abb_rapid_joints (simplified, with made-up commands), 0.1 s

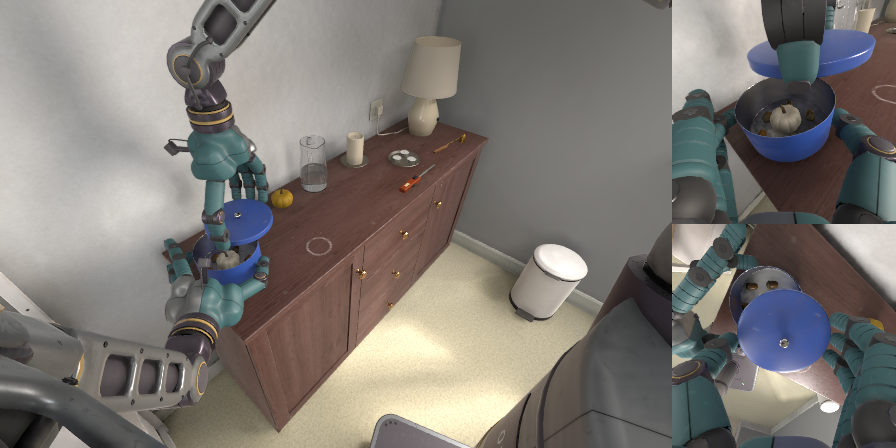R joints 20 55 13 82 137 -47 -88, 768 -331 151, 0 0 -100, 26 -96 0, 162, tips 0 -96 232, 37 87 234, 0 94 235, -37 88 235. L joints 1 93 0 77 -65 -53 81, 783 -262 41, 44 -86 -26, -90 -42 -15, 156, tips 0 96 232, 37 -134 229, 0 -89 235, -37 -134 229. Torso joints 212. Camera 312 138 661, 28 -69 -67, -92 -38 0
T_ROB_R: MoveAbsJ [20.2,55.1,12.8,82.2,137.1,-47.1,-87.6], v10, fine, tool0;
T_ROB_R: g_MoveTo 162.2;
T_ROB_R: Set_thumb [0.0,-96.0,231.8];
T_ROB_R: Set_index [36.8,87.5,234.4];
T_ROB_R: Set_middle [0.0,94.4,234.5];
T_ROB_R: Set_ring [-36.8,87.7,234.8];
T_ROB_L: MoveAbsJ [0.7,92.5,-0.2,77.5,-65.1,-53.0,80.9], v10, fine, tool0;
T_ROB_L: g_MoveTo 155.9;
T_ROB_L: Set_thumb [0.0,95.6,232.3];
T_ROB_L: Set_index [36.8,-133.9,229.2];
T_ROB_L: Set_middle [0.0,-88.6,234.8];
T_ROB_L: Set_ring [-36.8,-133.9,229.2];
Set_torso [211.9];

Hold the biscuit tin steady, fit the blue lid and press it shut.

T_ROB_R: MoveAbsJ [17.9,58.9,13.0,78.7,135.8,-47.1,-86.5], v300, fine, tool0;
T_ROB_R: g_MoveTo 147.6;
T_ROB_R: Set_thumb [0.0,-84.9,233.8];
T_ROB_R: Set_index [36.9,83.4,234.8];
T_ROB_R: Set_middle [0.0,86.7,235.6];
T_ROB_R: Set_ring [-36.9,83.9,235.4];
T_ROB_L: MoveAbsJ [0.7,92.6,-0.2,77.4,-65.2,-53.1,80.8], v10, fine, tool0;
T_ROB_L: g_MoveTo 140.9;
T_ROB_L: Set_thumb [0.0,85.7,233.5];
T_ROB_L: Set_index [36.9,-141.8,223.8];
T_ROB_L: Set_middle [0.0,-73.8,235.7];
T_ROB_L: Set_ring [-36.9,-141.8,223.8];
